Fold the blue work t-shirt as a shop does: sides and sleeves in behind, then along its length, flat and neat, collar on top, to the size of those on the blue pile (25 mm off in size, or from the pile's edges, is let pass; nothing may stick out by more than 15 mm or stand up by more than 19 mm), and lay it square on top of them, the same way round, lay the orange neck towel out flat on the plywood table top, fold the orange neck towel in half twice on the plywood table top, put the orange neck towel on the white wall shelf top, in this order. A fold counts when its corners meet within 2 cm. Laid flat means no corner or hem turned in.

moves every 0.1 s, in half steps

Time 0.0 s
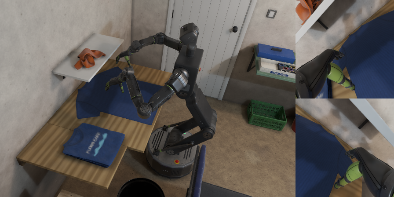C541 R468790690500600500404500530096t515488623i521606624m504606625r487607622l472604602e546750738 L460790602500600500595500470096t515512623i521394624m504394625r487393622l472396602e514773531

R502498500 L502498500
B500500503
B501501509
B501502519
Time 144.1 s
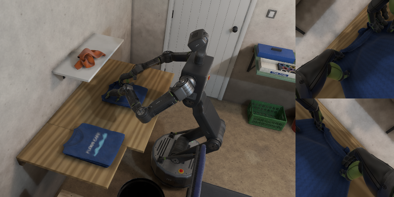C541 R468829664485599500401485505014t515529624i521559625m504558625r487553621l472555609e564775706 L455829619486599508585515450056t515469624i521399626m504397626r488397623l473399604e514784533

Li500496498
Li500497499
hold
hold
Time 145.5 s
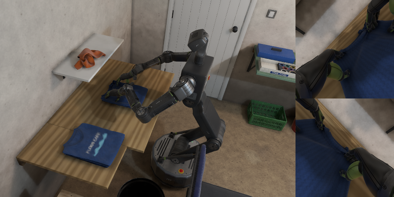C541 R468829664485599500401485505049t515529624i520594627m504591629r488589626l474591608e564775706 L455829619486599508585515450060t515469624i521394624m504394625r487394622l472396602e514784533

Ri500507499m500514497r499517497l499510496
Ri501508498m500510497r499512497l499506497
Ri501508498l500504498
Rl499503498
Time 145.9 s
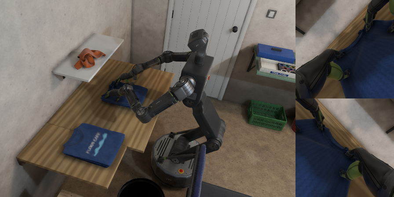C541 R468829664485599500401485505061t515529624i521603625m504606625r487606622l472602603e564775706 L455829619486599508585515450060t515469624i521394624m504394625r487394622l472396602e514784533

Rl500502499
hold
hold
hold
R502500500500494500500 L502498500500506500500
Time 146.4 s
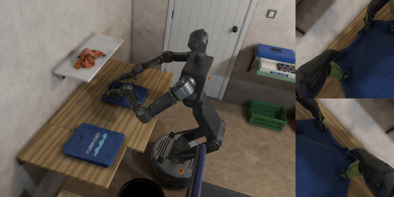C541 R468829664485599500401485505062t515529624i521604625m504606625r487607622l472604602e564775706 L455829620487599508585515450060t515469624i521394624m504394625r487394622l472396602e514784533

R502500500500486498500 L502498502500512498500
R502500500500480498500 L502498502498520498500
R500500498500478498500 L502500502498524498500
R500498498500476496500 L504500502498524498500
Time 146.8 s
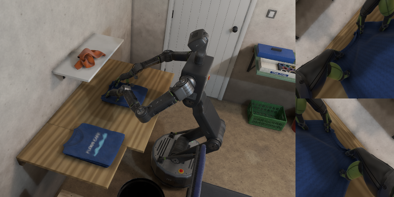C541 R468829664487599499401487490061t515529624i521605625m504606625r487607622l472604602e564773707 L456829620490599508577513437059t515469624i521394624m504394625r487394622l472396602e513782532

R502498496500476496500 L504498502498524498500
R502500496500480496500 L502498502498522498500
R502500498500484498500 L502500502498516498500e490484501
L502498502500510498500
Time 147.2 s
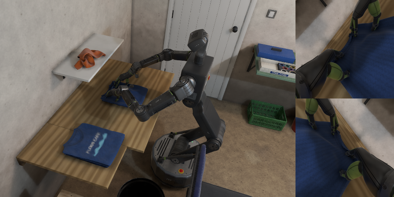C541 R468829663490599498403489476061t515529624i521605625m504606625r487607622l472604602e563771707 L456829620492599508567511427059t515469624i521394624m504394625r487394622l472396602e512779531

hold
L502498500500500500500
hold
hold
Li501491496m500490498r499491497l498495497
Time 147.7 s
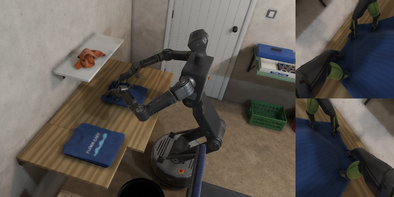C541 R468829663489599498403489476061t515529624i521605625m504606625r487607622l472604602e563771708 L456829620493599508567511426059t516469624i521394624m504394625r487394622l472396602e511778531

Li502488494m500482494r498482492l496493496
Li502487494m500483495r498482492l496494496
Li502486492m500488496r499486493l497494495
Li501489493m500493498l498494495
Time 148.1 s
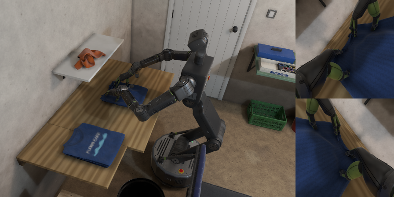C541 R468829663489599498403489477061t515529624i521605625m504606625r487607622l472604602e563771708 L456829620493599508567511426076t516468624i523379617m504375620r485374614l468390598e511778531

Lm500494498
Lm500494498
Ll499497497
hold
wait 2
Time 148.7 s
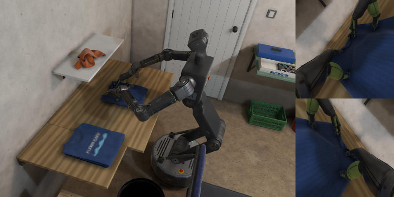C541 R468829663489599498403489477061t515529624i521605625m504606625r487607622l472604602e563771708 L456829620493599508567511426082t515469624i523376615m504367617r485371612l467387596e511778531

Ll499497497
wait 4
Ri501510496m500514497r499516493l496507495
Ri501509497m500518495r498518492l495509494
Ri501509496m500517495r498518491l495509493
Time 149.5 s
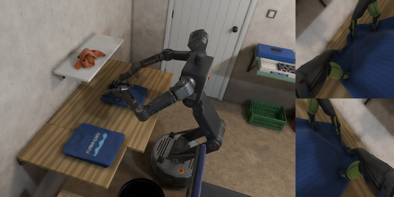C541 R468829663489599498403489477072t515529624i522612622m504621622r486622616l468612597e563771708 L456829620493599508567511426082t516469624i523376615m504367617r485371612l467387596e511778531

Ri501510495m500512496r499509495l497506496
Rt500500501i501512493m500508498
Ri501511493m500507498r500502499
Ri501507495l500501499
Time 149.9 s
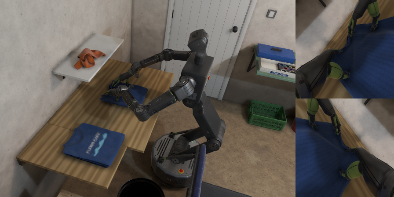C541 R468829663489599498403489476082t515530624i523623616m504632618r485629612l466615594e563771708 L456829620493599508567511426082t515469624i523376615m504367617r485371612l467387596e511778531

Rt500499500i501506496
hold
hold
hold
